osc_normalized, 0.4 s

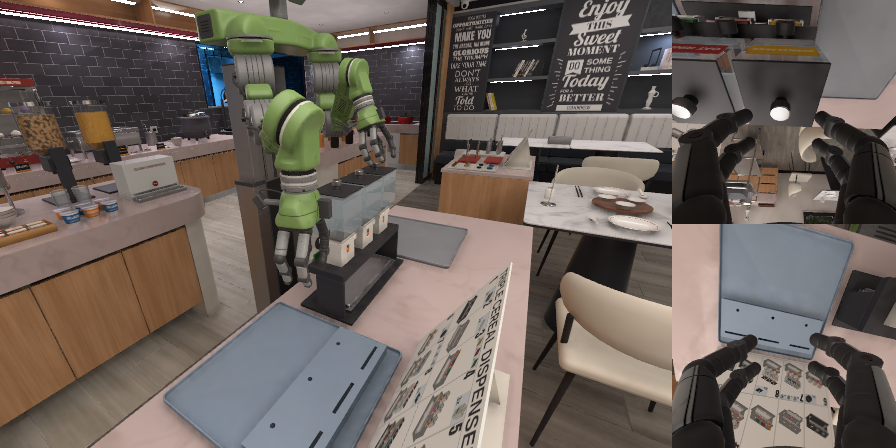R 542 -582 270, 0 0 -100, -24 97 0, 58, tips 19 -37 146, 18 37 147, -18 37 146, -18 -37 147. L 477 -107 381, 38 -1 -92, -1 100 -1, 69, tips 18 42 147, 18 -43 147, -18 -42 146, -18 43 147. Base. Camera 850 -953 559, -50 77 -39, 85 53 -3

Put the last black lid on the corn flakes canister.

[0.000, 0.000, 0.000, 0.000, 0.000, 0.000, 0.08, 0.000, 0.000, 0.000, 0.000, 0.000, 0.000, 0.000, 0.000, 0.000, 0.000, 0.000, 0.000, 0.125, 0.422, 0.100, 0.000, 0.000, 0.000, -0.11, 0.006, 0.005, 0.000, 0.000, 0.000, 0.000, 0.000, 0.000, 0.000, 0.000, 0.000, 0.000, 0.000, 0.000, 0.000]
